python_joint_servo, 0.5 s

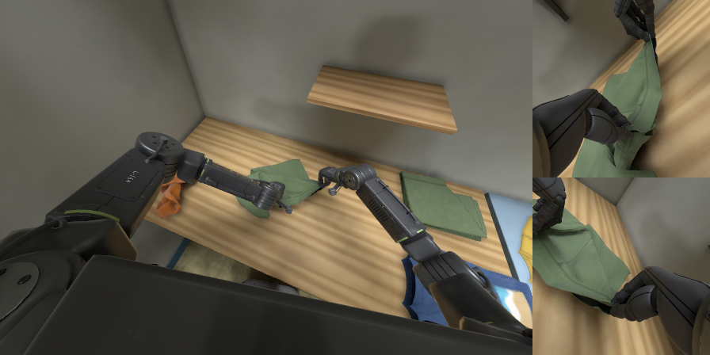R joints 29 32 -43 88 43 -54 -1, 551 -144 128, 1 0 -100, 82 57 1, 0, tips 12 32 106, 19 42 106, 4 46 105, -11 39 102, -24 40 92. L joints 71 23 -118 99 19 -58 99, 470 24 101, 1 0 -100, -97 24 -1, 0, tips 11 -32 105, 18 -42 105, 3 -45 105, -10 -38 102, -23 -40 92. Torso joints 884. Base. Head 10 55. Camera 125 12 743, 56 10 -82, 18 -98 0
right.servo_j([0.513, 0.561, -0.747, 1.542, 0.745, -0.939, -0.016])
right.gripper.move(0.000)
right.move_thumb(0.012, 0.032, 0.106)
right.move_index(0.019, 0.042, 0.106)
right.move_middle(0.004, 0.046, 0.105)
right.move_ring(-0.011, 0.039, 0.102)
right.move_little(-0.024, 0.040, 0.092)
left.servo_j([1.239, 0.395, -2.065, 1.735, 0.335, -1.005, 1.722])
left.gripper.move(0.000)
left.move_thumb(0.011, -0.032, 0.105)
left.move_index(0.018, -0.042, 0.105)
left.move_middle(0.003, -0.045, 0.105)
left.move_ring(-0.010, -0.038, 0.102)
left.move_little(-0.023, -0.040, 0.092)
torso.move(0.884)
base.move(0.000, 0.000, 0.000)
head.move(0.176, 0.962)

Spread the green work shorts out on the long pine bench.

right.servo_j([0.403, 0.688, -0.661, 1.840, 0.661, -1.025, 0.193])
right.move_thumb(0.016, 0.064, 0.090)
right.move_index(0.015, 0.025, 0.097)
right.move_middle(0.004, 0.038, 0.101)
right.move_little(-0.023, 0.040, 0.092)
left.servo_j([1.381, 0.497, -2.106, 1.877, 0.352, -0.870, 1.589])
left.move_thumb(0.016, -0.063, 0.090)
left.move_index(0.016, -0.026, 0.099)
left.move_middle(0.004, -0.036, 0.102)
left.move_little(-0.023, -0.041, 0.092)
head.move(0.176, 0.960)
